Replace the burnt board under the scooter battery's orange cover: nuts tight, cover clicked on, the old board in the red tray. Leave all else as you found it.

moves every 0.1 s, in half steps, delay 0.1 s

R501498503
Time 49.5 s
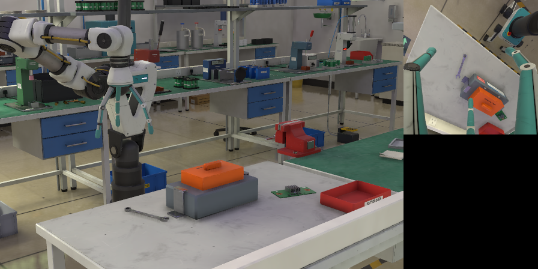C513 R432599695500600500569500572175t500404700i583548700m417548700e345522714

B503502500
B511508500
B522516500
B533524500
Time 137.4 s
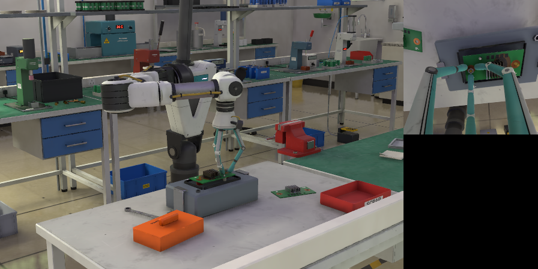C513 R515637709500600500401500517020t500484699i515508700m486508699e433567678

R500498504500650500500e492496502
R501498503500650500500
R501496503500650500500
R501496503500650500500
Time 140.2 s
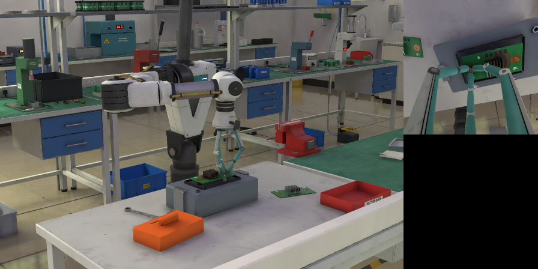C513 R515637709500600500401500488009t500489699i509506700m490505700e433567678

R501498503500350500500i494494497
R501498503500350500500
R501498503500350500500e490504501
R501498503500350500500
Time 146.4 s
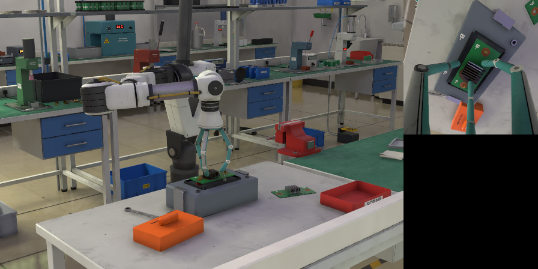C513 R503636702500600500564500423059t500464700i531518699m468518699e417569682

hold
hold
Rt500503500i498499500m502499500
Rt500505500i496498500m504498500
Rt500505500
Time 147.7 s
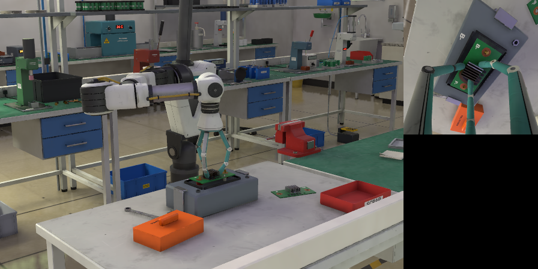C513 R503637702500600500564500423041t500479700i526515700m473515699e417569682

Rt500502499i497498499m502499499
Rt500505498i492495498m508496498
Rt500505498i491495498m508495498
Rt500507498i490495497m509495498
Rt500508498i489495497m510495498
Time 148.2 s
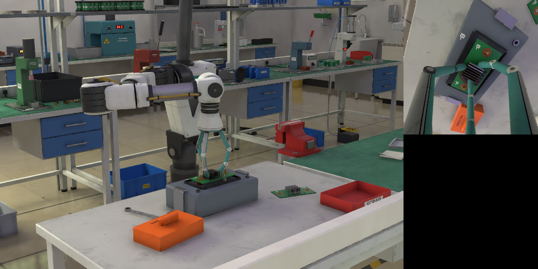C513 R503637702500600500564500423036t500482699i524513699m475514699e417569682

Rt500509498i488494497m511495498
hold
Rt500508497m511494497
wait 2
R501488503
R501474503
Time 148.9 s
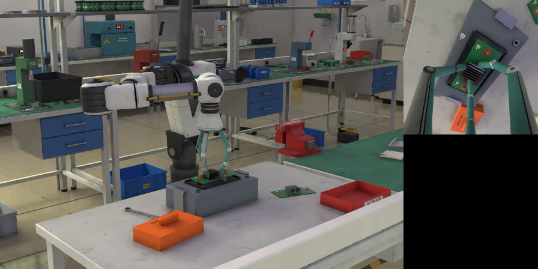C513 R503637702500600500564500423036t500482698i524513699m475513699e417569682

R503456502
R513444501
R545448500
R584464499t500508498i486493496m513494496
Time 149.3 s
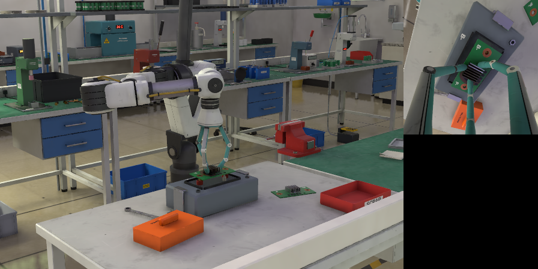C513 R503632702500600500564500423035t500483698i524513699m475513699e417568682

R618482498t500509498i484492495m515493496
R638492496t500510497i483491494m517492495e635482471
R643496497
R644498498
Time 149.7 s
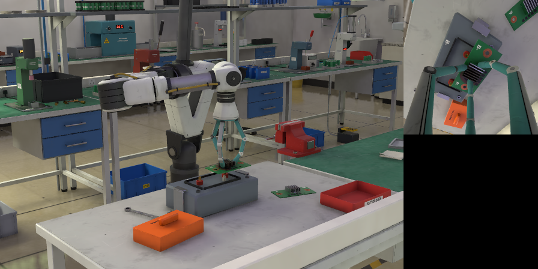C513 R521628701500600501564501423034t500484698i523513699m475513699e440565676

R644500498i483492495m517492495
R645500496
R645500496
R645500496
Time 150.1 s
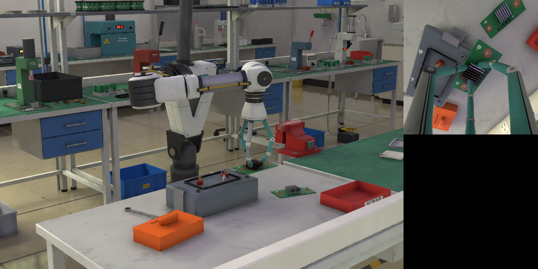C513 R544628700499600501564501423034t500484698i523512699m475513699e462564676

R645500496498502499500
R645500496e627494532
R645498496
R645498496
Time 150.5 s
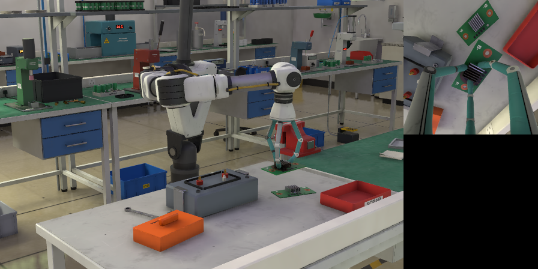C513 R564629699499600501563501423034t500484698i523512699m475513699e478563679

R645498496t500508498i482493495m518492495
R644500495
R644500495
R642500494
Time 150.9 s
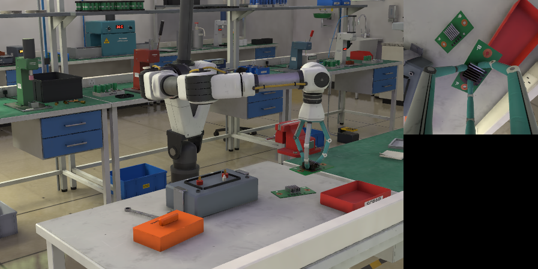C513 R587629698499600501563502422034t500484698i523513699m475513699e499563688

R636506495
R628514497
R604536498
R577568499m519493494
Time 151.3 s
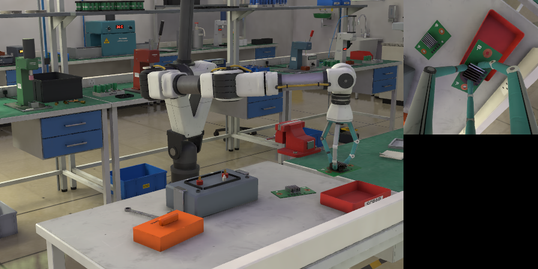C513 R611631696499600501563502422034t500484698i523513699m475513699e525564709

R545584500
R522582500
R507558500
R499532502
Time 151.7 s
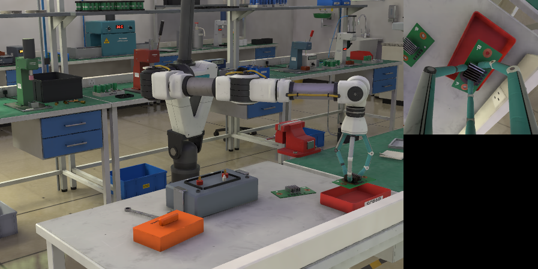C513 R619643696499600501563501422034t500484698i523513699m476513699e532571717

hold
hold
hold
hold
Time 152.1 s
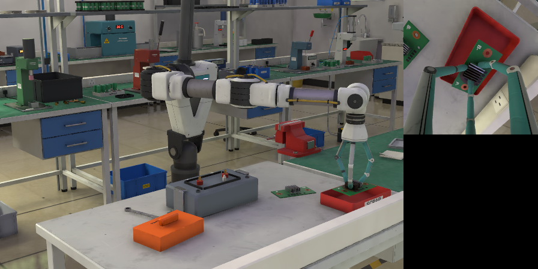C513 R619646696500600500563500422034t500484698i523513699m476513699e532572717

Ri481494494
hold
R495496504
hold
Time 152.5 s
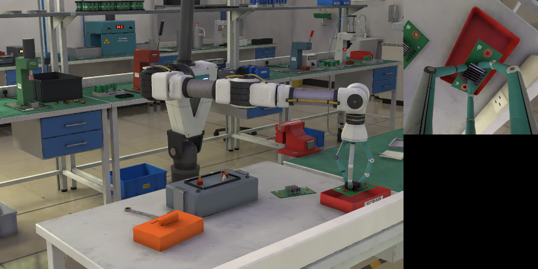C513 R619646696500600500563500422034t500484698i523513699m476513699e532572717

hold
hold
R498500503500502500500
R501520503
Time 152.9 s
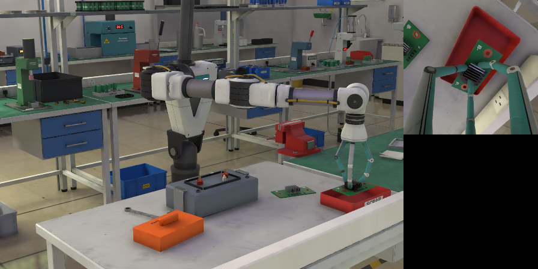C513 R619646696500600500563500422034t500484698i523513699m476513699e531572716

R503542502
R503562502498502499500t500507499m520493494
R502566501
R499554502
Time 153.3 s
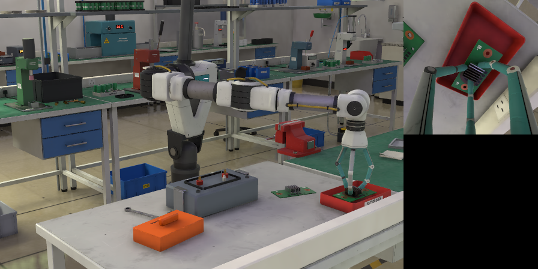C513 R620654696500600500562500422034t500484699i523513699m476513699e533576718

R498540503
R498522503
hold
hold
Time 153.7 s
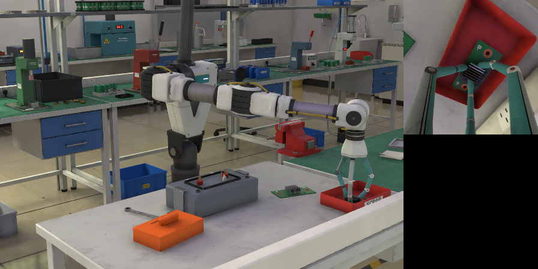C513 R620660695500600500562500421034t500484699i523513699m476513699e533579719

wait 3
Rt500503499i490497498m510497498
Rt500499500i500500501m500500501
Ri501500500m499500500
Rt500499500i501501500m499501500
Rt500498500i501501499m499501499
Rt500497500i502502500m498502500
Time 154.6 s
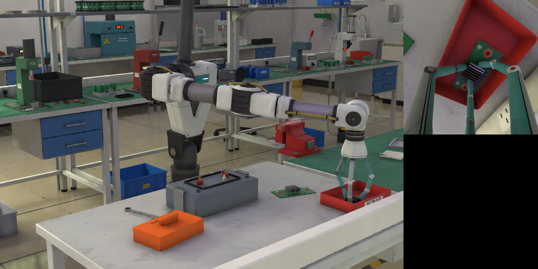C513 R620660695500600500562500421038t500482699i525513699m474514699e533579719

Rt500489500i506504500m495504500
Rt500489500
Ri502502500m498502500
Rt500497500i498500500m501500500
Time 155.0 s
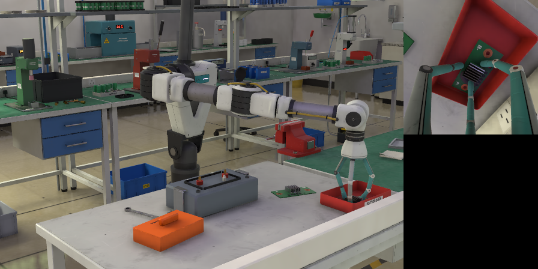C513 R620660695500600500562500421054t500471699i531517699m469518699e533579719

R497484505i497498500m503499500
R497462505m503498500
R498430503
R497400505
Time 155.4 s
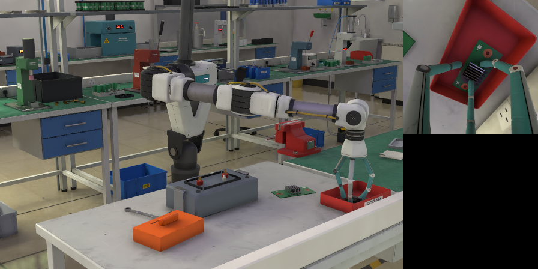C513 R620658695500600500562500421051t500469699i528516699m472517699e533579719

R494376506
R489364510
R474374519502504501500t500495500i504503500m496502500
R454402535502510501500
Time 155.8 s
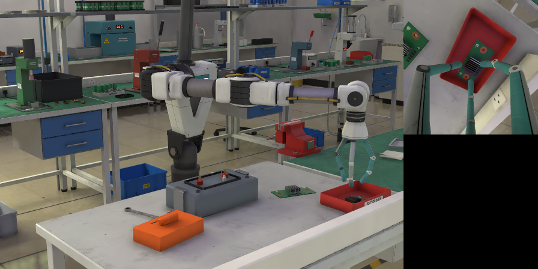C513 R619639696500600500562499421051t500469699i528516699m472516699e531567715

R431432551502514501500
R411458564500518500500
R395478575500520500500
R387490584502522501500
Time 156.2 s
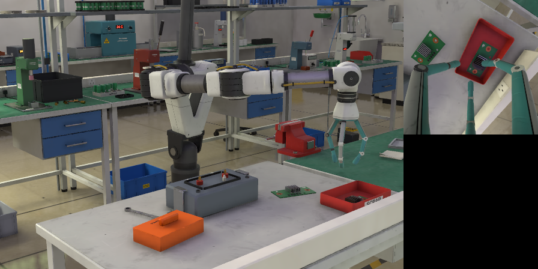C513 R611629702501600500557499418059t500464699i532518699m469518699e521562705

R382496588502522501500
R383500589503524502500
R384506587503524502500e424498451
R389524583503522502500e433506459
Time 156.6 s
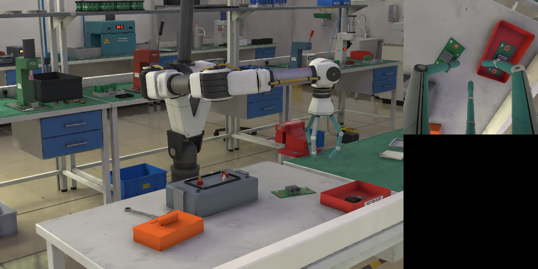C513 R593627714501600499547499412060t500464699i532518699m469518699e507562693

R398546577502520501500e443518466
R424576558501514503500
R455596537501510503500
R479594518
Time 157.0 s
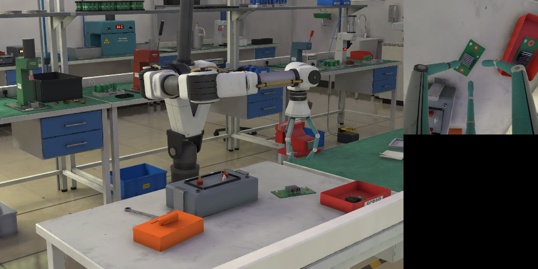C513 R576635727501600499536499407060t500464699i532518699m469518699e497565686

R492578509
R497548505
R500524504
R501508503
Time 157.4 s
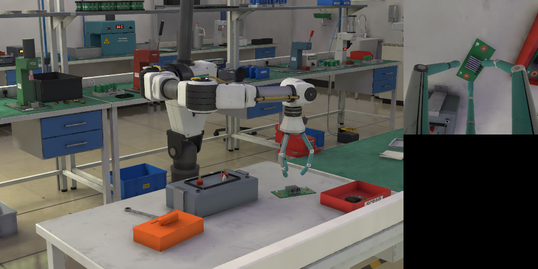C513 R574647728500600500535500406060t500464699i532518699m469518699e496570686

hold
hold
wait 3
R502498501
hold
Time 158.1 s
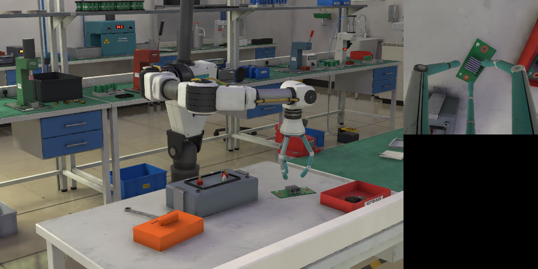C513 R575648728500600500535500406060t500464699i532518699m469518699e497571686

hold
hold
R501498503
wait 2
R502518501
R503538502
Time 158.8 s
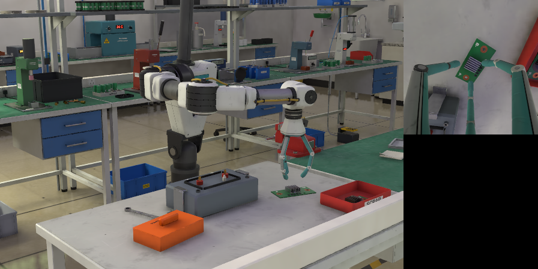C513 R575648728500600500535500406060t500464699i532518699m469518699e497571686

R504556500
R504558500
R502552501
R501538503
